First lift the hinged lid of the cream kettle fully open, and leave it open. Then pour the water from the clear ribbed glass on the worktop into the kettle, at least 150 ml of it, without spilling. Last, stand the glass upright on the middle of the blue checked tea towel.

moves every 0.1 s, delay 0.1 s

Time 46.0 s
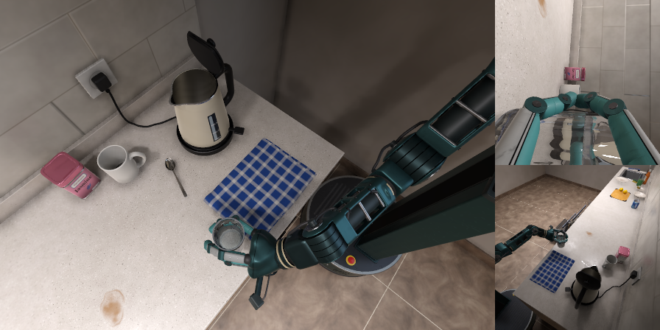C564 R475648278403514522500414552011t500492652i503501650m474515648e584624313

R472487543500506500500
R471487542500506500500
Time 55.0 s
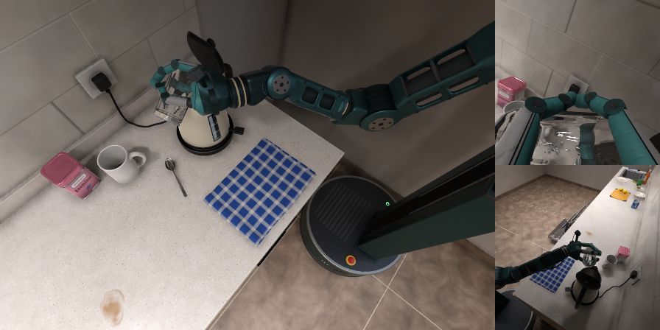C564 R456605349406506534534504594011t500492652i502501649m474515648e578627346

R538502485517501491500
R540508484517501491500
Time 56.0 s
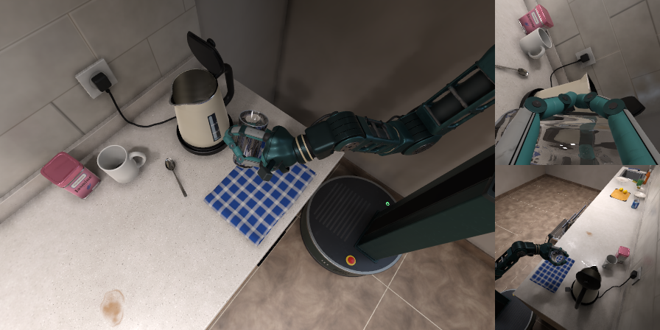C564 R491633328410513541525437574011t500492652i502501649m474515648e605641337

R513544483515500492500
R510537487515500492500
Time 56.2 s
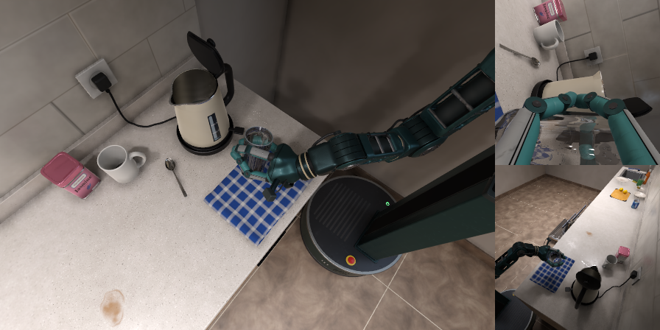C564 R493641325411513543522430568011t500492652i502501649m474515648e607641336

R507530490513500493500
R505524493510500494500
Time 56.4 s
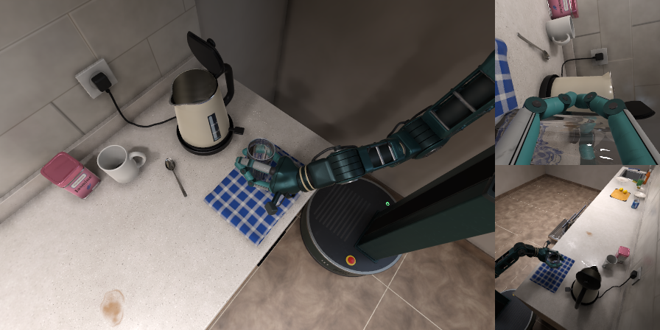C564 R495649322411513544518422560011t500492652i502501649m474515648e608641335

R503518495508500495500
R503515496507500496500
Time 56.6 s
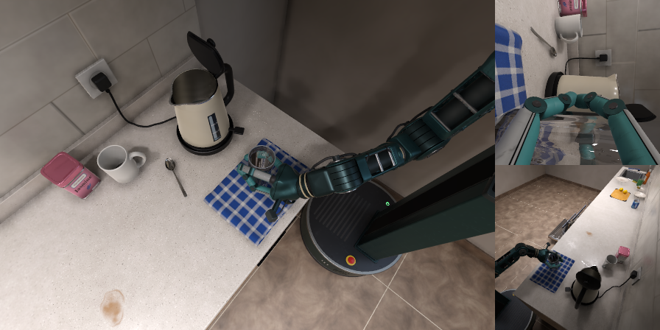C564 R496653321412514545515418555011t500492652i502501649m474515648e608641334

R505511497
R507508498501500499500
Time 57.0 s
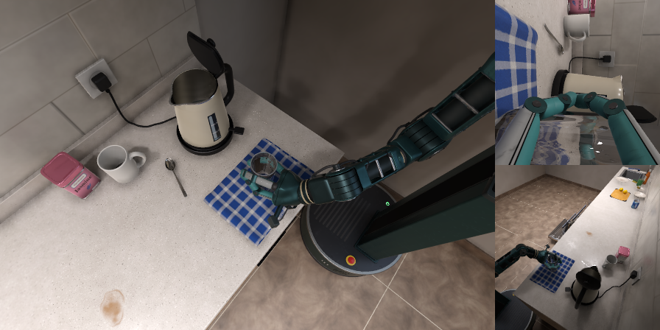C564 R498659320412514546513415550011t500492652i502501649m474515648e609641334

R500508500
R500507500
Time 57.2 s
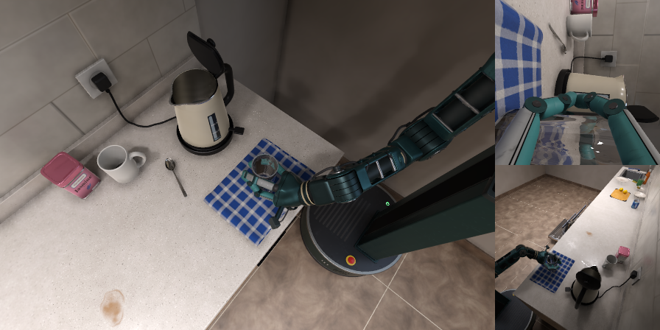C564 R498660320412514546513414550011t500492652i502501649m474515648e609641334

R500507500
R500506500
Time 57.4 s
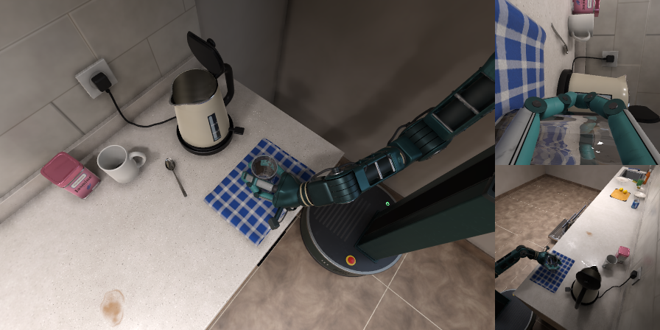C564 R498662320412514546513415550011t500492652i502501649m474515648e609641334

R500503500
hold
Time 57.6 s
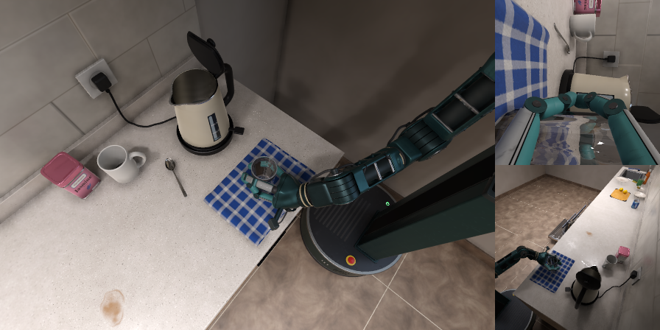C564 R498663320412514546513414550011t500492652i502501649m474515648e609641334

hold
hold
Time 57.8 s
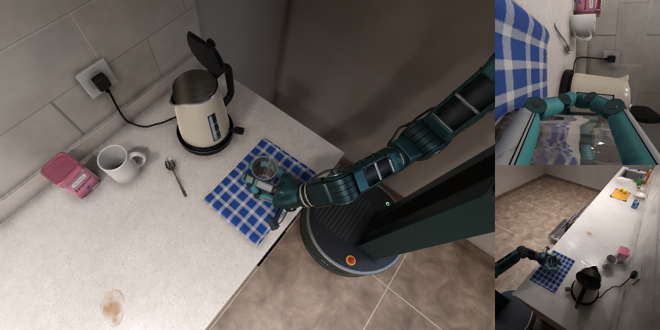C564 R498663320412514546513414550011t500492652i502501649m474515648e609641334

R500501500501500500500t500517489i482490485m519489494
Rt500489501i509505501m501500503
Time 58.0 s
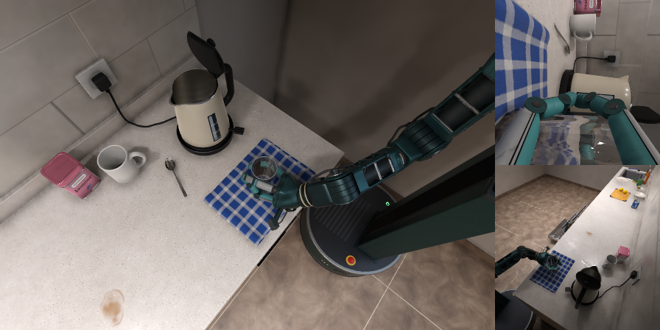C564 R498663320412514546512414550011t500492652i502501649m474515648e609641334

R501501500500500500500t500460503i536521506m478513506
Rt500447502i551529505m471517504
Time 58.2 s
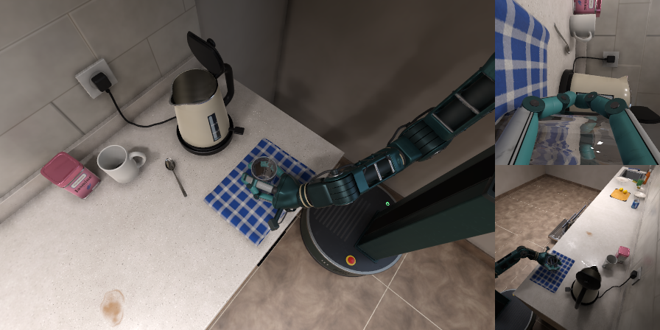C564 R498663320412514546513414550031t500478653i511507651m468518652e609641334

R500500500t500454498i547527501m470517500
Rt500477497m485508499
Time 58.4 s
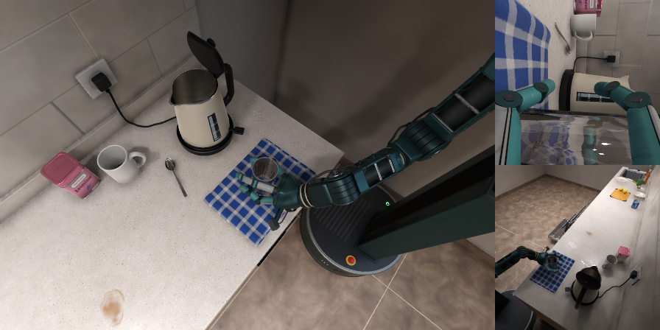C564 R498664320412514546512414550098t500442654i546526655m447530653e609641334

Ri511506497m496502499
Rt500499500i503502499
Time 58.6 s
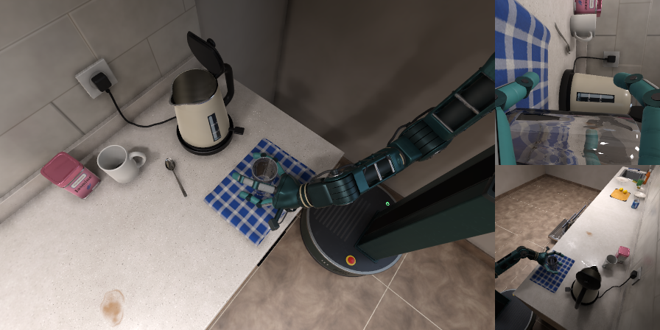C564 R498663320412514546513414550115t500434652i556533653m442533653e609641334

hold
hold
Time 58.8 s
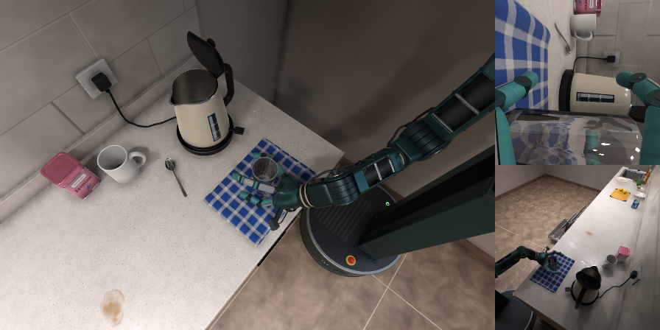C564 R498663320412514546513414550115t500434652i557533652m443533652e609641334

R504499499t500498500i502501500m498501500
R512497495
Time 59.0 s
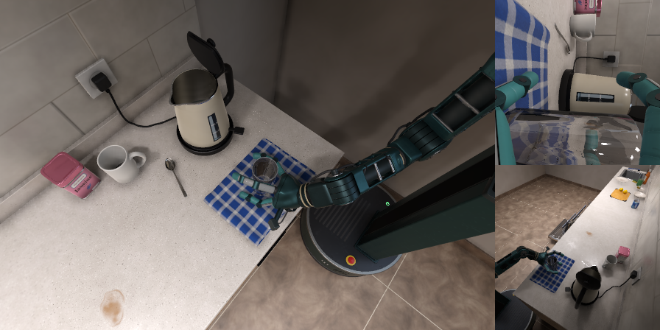C564 R498663320412514546513414550115t500434652i557533652m443533652e609641334

R522495491t500496500i504502500m496502500
R530492487t500492500i507504500m493504500
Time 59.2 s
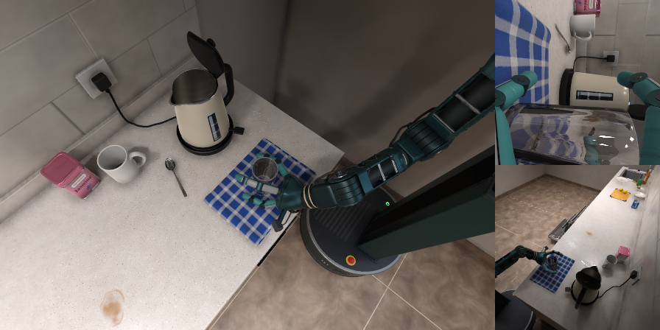C564 R503662318412514546512414550119t500432652i559534652m441534653e612642334

R536489484t500496500i504502500m497502500
R538486482t500493500i506504500m494504500
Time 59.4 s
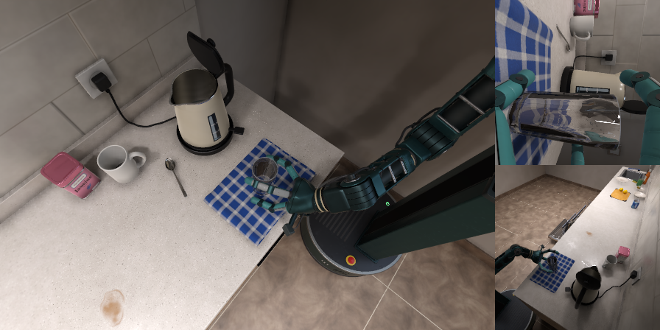C564 R511660314412514546512414550129t500427652i563536653m437536653e616643335

R538482482t500490500i509505500m491505500
R536479482t500493501i509505500m490506500
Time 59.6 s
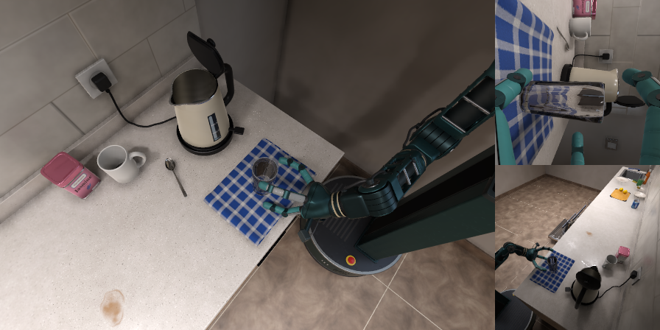C564 R519656310412514546512414550139t500422653i567539653m433539653e620644336

R533479484t500495500
R527479486t500497500i502501500m498501500
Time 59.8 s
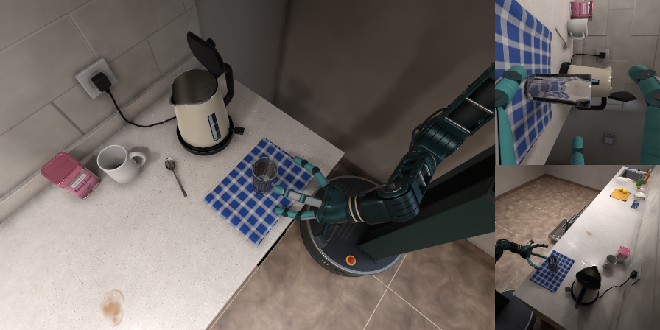C564 R524653307412514546512414550148t500418653i572542652m427542652e621644336

R521482490
R515485493
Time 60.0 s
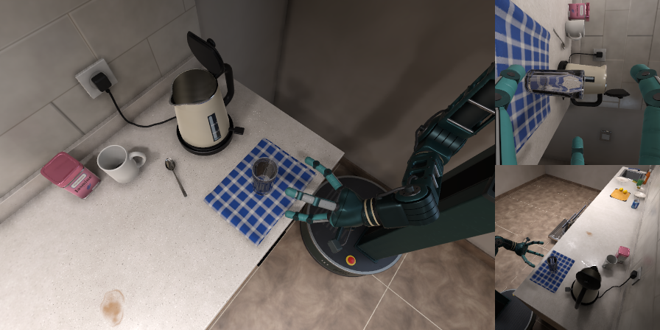C564 R531648304412514546512414550148t500416653i573542652m427542653e622644336

R509491495
hold
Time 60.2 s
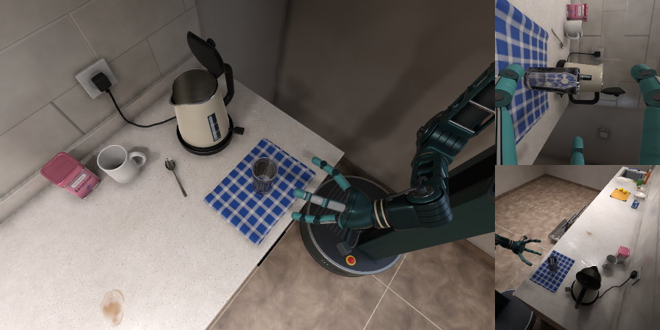C564 R533646303412514546512414550148t500415653i573542652m427542653e623644336

hold
hold
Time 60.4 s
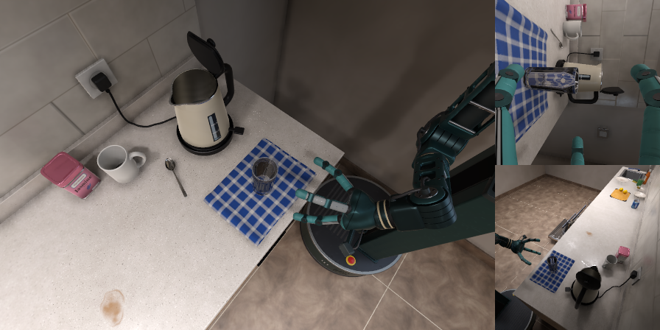C564 R533645302412514546512414550148t500415653i573542652m427542653e622644335

hold
hold
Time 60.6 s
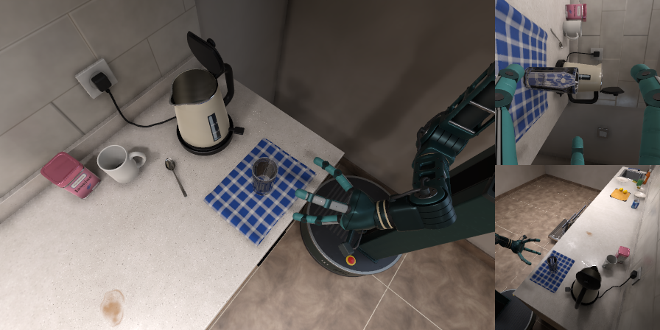C564 R533645302412514546513414550148t500415653i573542652m427542653e622644335

R499500501
hold
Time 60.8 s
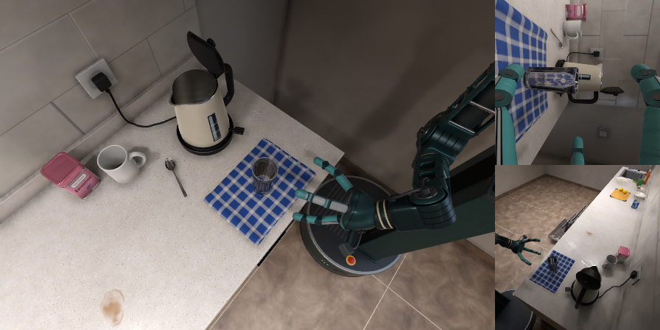C564 R533645302412514546513414550148t500415653i573542652m427542653e622644335

hold
hold
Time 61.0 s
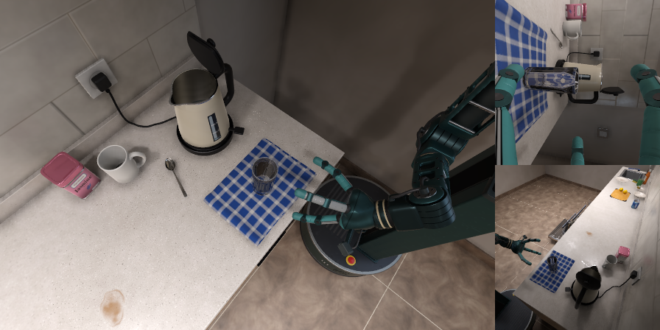C564 R533645303412514546513414550148t500415653i573542652m427542653e622644335

hold
hold
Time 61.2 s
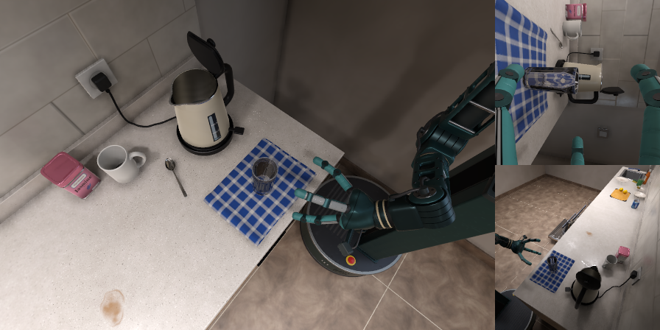C564 R533645303412514546513414550148t500415653i573542652m427542653e622644335

hold
hold
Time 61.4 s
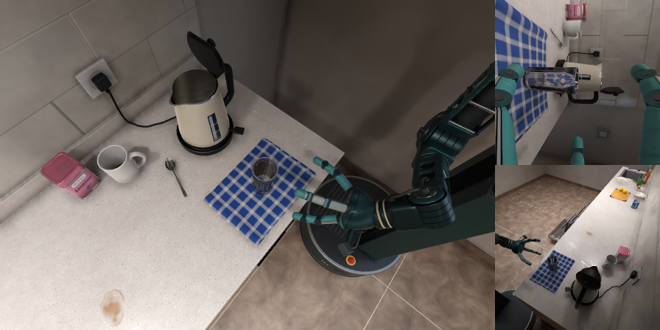C564 R533645303412514546513414550148t500415653i573542652m427542653e622644335

hold
hold
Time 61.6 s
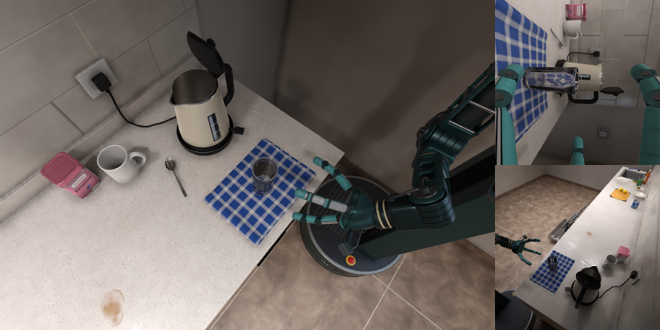C564 R533645303412514546513414550148t500415653i573542652m427542653e622644335

hold
hold
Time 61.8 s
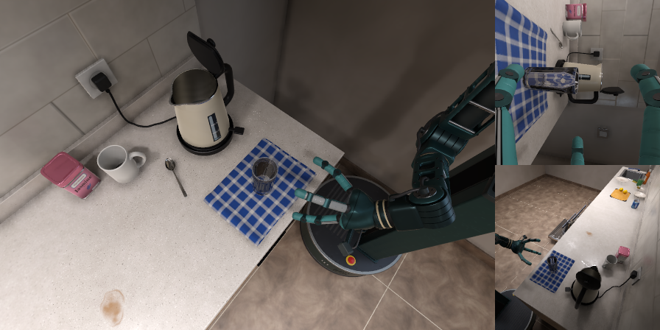C564 R533645303412514546513414550148t500415653i573542652m427542653e622644335

hold
hold
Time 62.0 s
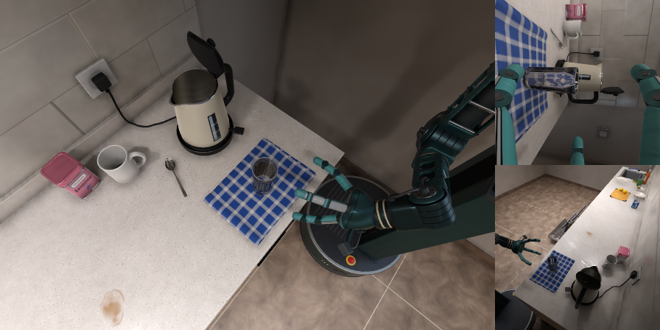C564 R533645303412514546513414550148t500415653i573542652m427542653e622644335

hold
hold
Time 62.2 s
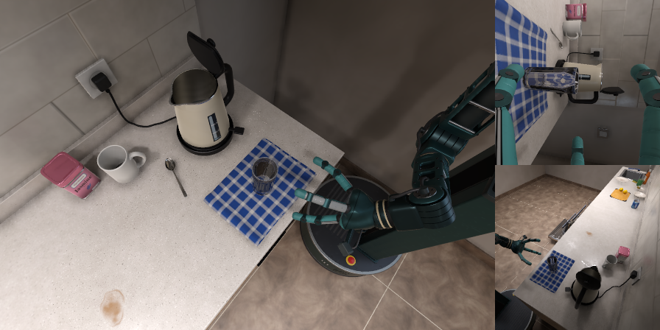C564 R533645303412514546513414550148t500415653i573542652m427542653e622644335

done
